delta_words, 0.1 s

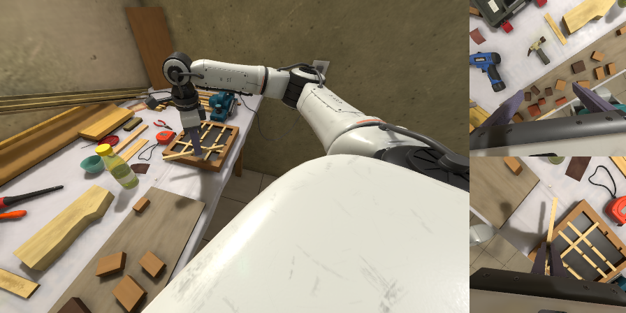R -130 377 403, 0 100 -1, -30 1 95, 9. L -415 234 -144, 0 100 1, 68 0 73, 128. Base. Camera 460, 0 71 70, 100 0 0

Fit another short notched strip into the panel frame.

R right 3 away 48 cw 15 close 9 L right 0 B500500500
